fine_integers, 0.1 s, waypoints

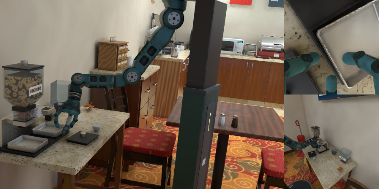R 447 341 50, 31 11 -95, 72 -67 15, 40, tips 0 -30 153, 25 14 153, -23 13 152. Base. Camera -578 1449 585, 46 -86 -22, -87 -49 8
44674,34052,5049,28042,12640,5152,4000,0,-2973,15298,2450,1415,15273,-2328,1344,15232,0,0,0

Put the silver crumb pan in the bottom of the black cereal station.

44224,32274,6539,28037,12634,5145,9526,0,-5573,15298,4850,2815,15273,-4828,2844,15232,-2,0,0
